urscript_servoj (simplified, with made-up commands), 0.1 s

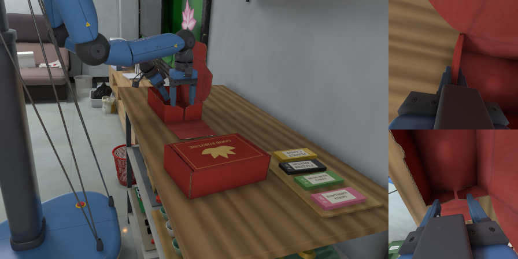R joints -15 10 90 0 -99 -78, 481 -111 82, 2 0 -100, 100 5 2, 65. L joints -20 -7 94 -14 -58 27, 482 120 30, 53 3 -84, 5 -100 -1, 14. Torso joints 752. Base. Camera 128 -1120 431, 35 85 -39, 94 -35 7
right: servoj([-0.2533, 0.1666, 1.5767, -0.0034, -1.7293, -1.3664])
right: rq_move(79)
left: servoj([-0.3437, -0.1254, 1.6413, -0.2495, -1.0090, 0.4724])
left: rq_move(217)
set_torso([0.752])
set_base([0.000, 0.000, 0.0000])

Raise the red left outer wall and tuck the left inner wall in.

right: servoj([-0.2512, 0.1662, 1.5449, -0.0058, -1.6884, -1.3687])
right: rq_move(77)
left: servoj([-0.3411, -0.0933, 1.5470, -0.2663, -0.9632, 0.4854])
left: rq_move(241)
set_torso([0.749])
set_base([0.000, 0.000, -0.0004])
